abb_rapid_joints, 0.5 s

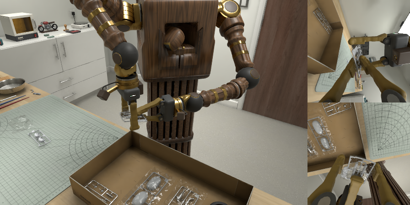R joints 130 30 25 108 -60 -45 -61, 454 -249 144, 0 0 -100, -96 -27 0, 73. L joints 46 9 102 85 -35 -5 -3, 441 -218 148, 23 -97 0, 9 2 100, 5. Torso joints 488. Camera 1052 -271 538, -86 15 -49, 17 99 0
T_ROB_R: MoveAbsJ [130.0,29.7,25.2,107.6,-60.2,-44.8,-60.6], vmax, fine, tool0;
T_ROB_R: g_MoveTo 72.6;
T_ROB_L: MoveAbsJ [46.5,9.0,102.4,85.0,-35.3,-5.4,-3.3], vmax, fine, tool0;
T_ROB_L: g_MoveTo 5.3;
Set_torso [487.9];

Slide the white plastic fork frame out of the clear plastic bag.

T_ROB_R: MoveAbsJ [129.7,29.2,25.4,107.7,-60.1,-44.5,-60.1], vmax, fine, tool0;
T_ROB_R: g_MoveTo 67.6;
T_ROB_L: MoveAbsJ [46.6,9.1,102.3,85.2,-35.3,-5.2,-3.2], vmax, fine, tool0;
T_ROB_L: g_MoveTo 0.0;
